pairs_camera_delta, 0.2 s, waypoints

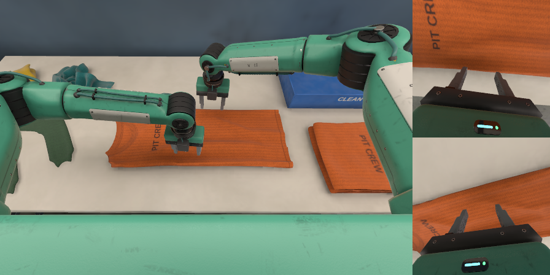R 23 -124 772, 0 53 84, 99 9 -5, 66. L -64 43 668, -1 52 85, 100 8 -4, 66. Base. Head 0 57. Camera 669, 0 -54 -84

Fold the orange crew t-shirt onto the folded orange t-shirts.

R: position x=-27 y=-8 z=+23 rotation rx=-0.6 ry=-2.9 rz=-4.7 | L: position x=+25 y=+5 z=+14 rotation rx=-0.6 ry=-2.2 rz=-4.5 | base forward=+0 left=+0 turn_left=+0.0
